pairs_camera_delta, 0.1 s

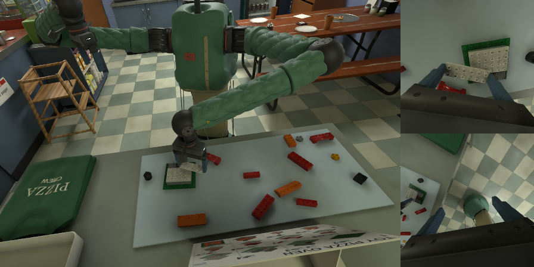R -423 -274 853, 8 74 66, -73 -41 55, 110. L -31 123 825, 8 75 66, -93 -19 32, 95. Base. Camera 715, -8 -74 -66

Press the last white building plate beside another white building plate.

R: position x=+0 y=+0 z=+0 | L: position x=-25 y=-11 z=+16 rotation rx=-0.6 ry=-6.7 rz=-6.2 grip=-10 | base forward=+0 left=+0 turn_left=+0.0
